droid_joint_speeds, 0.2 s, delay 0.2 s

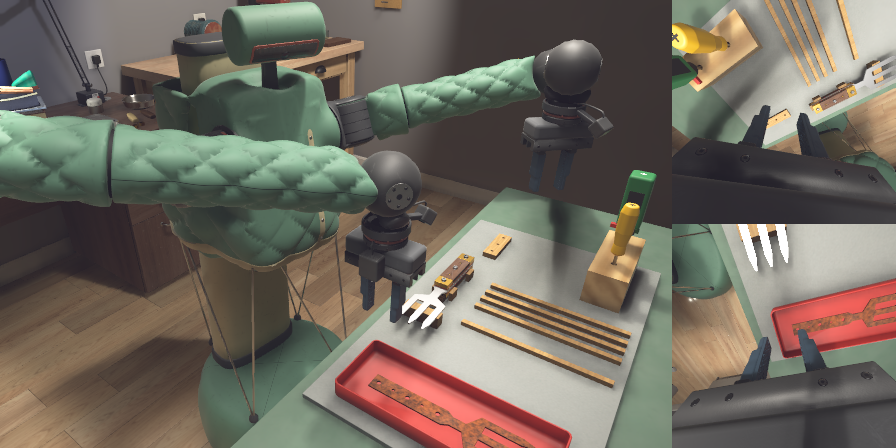R joints 133 52 -124 122 -67 79 -38, 625 -235 133, 0 0 -100, 99 16 0, 39. L joints 110 45 -87 111 110 -101 33, 677 159 233, 0 0 -100, -57 -82 0, 39. Torso joints 445. Camera 1024 -714 625, -63 60 -49, 69 72 0

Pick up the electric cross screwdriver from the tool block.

[0.00, 0.00, 0.00, 0.00, 0.00, 0.00, 0.00, 0.65, 0.10, 0.08, -0.10, -0.28, -0.05, -0.09, 0.35, 0.37, 0.000]
